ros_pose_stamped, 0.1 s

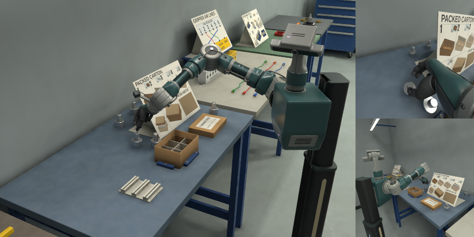R 684 -188 107, 43 8 -90, 19 -98 0, 36, tips 15 21 125, 24 72 125, 6 72 126, -10 40 66, -22 40 59. Base. Camera 522 1349 878, -1 -90 -43, -100 1 0
pose: {position: {x: 0.6842, y: -0.1883, z: 0.1073}, orientation: {x: -0.970, y: -0.096, z: -0.222, w: 0.020}}
gripper: {position: 0.0361}
thumb: {thumb_x: 0.0150, thumb_y: 0.0212, thumb_z: 0.1246}
index: {index_x: 0.0237, index_y: 0.0721, index_z: 0.1251}
middle: {middle_x: 0.0062, middle_y: 0.0725, middle_z: 0.1256}
ring: {ring_x: -0.0097, ring_y: 0.0402, ring_z: 0.0659}
little: {little_x: -0.0218, little_y: 0.0395, little_z: 0.0594}
base: {forward: 0.0000, left: 0.0000, turn_left: 0.000}

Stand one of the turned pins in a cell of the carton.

pose: {position: {x: 0.6865, y: -0.1882, z: 0.0986}, orientation: {x: -0.969, y: -0.097, z: -0.225, w: 0.022}}
gripper: {position: 0.0357}
thumb: {thumb_x: 0.0152, thumb_y: 0.0217, thumb_z: 0.1246}
index: {index_x: 0.0237, index_y: 0.0717, index_z: 0.1250}
middle: {middle_x: 0.0062, middle_y: 0.0724, middle_z: 0.1256}
ring: {ring_x: -0.0097, ring_y: 0.0403, ring_z: 0.0659}
little: {little_x: -0.0216, little_y: 0.0395, little_z: 0.0595}
base: {forward: -0.0001, left: -0.0001, turn_left: 0.000}
